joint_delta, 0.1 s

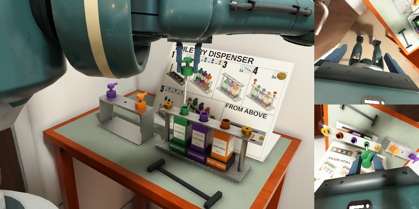R joints 77 61 -73 105 -94 97 -138, 448 -298 1027, 1 1 -100, -3 100 1, 32. L joints 167 9 -138 129 -20 49 -126, 279 73 1137, 0 0 -100, 0 -100 0, 110. Torso joints 454. Base. Camera -291 -303 1257, 90 10 -42, 12 -99 1

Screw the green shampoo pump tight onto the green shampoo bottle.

R484497491499482486491494 L500500500499500500500500 B500500500
